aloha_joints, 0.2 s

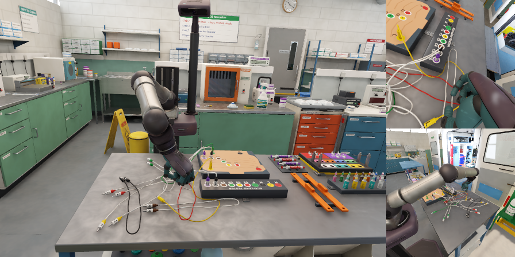R joints 16 68 43 45 -16 76 -66, 674 57 87, -20 -21 -96, 20 95 -25, 11, tips 18 28 106, 18 66 108, 7 44 74, -10 40 66, -21 39 59. Torso joints 700. Base. Camera 1384 43 506, -95 9 -30, 7 100 5
[0.283, 1.183, 0.754, 0.788, -0.282, 1.321, -1.158, 0.12, 0.018, 0.028, 0.106, 0.018, 0.066, 0.108, 0.007, 0.044, 0.074, -0.010, 0.040, 0.066, -0.021, 0.039, 0.059, 0.700, 0.000, 0.000, 0.000]

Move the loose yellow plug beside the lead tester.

[0.326, 1.354, 0.847, 0.583, -0.209, 1.487, -1.431, 0.12, 0.018, 0.028, 0.106, 0.018, 0.065, 0.108, 0.007, 0.044, 0.074, -0.010, 0.040, 0.066, -0.021, 0.039, 0.059, 0.700, 0.000, 0.000, 0.000]
